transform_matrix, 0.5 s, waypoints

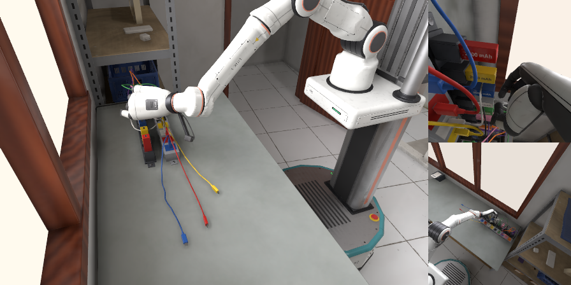R 859 -116 112, 12 -87 -48, 98 4 17, 3, tips 24 49 154, 26 85 157, 10 61 95, -14 61 84, -32 58 76. Base. Camera 882 820 651, -25 -76 -61, -95 31 0
matrix: 0.133 0.984 0.117 0.859 0.493 0.037 -0.869 -0.116 -0.860 0.174 -0.480 0.112; gripper: 0.003; thumb: 0.024 0.049 0.154; index: 0.026 0.085 0.157; middle: 0.010 0.061 0.095; ring: -0.014 0.061 0.084; little: -0.032 0.058 0.076
base: 0.000 0.000 0.000

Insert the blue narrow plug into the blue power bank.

matrix: 0.114 0.985 0.128 0.845 0.557 0.044 -0.829 -0.045 -0.822 0.166 -0.544 0.163; gripper: 0.008; thumb: 0.025 0.045 0.154; index: 0.025 0.088 0.157; middle: 0.009 0.062 0.105; ring: -0.014 0.057 0.094; little: -0.030 0.055 0.084
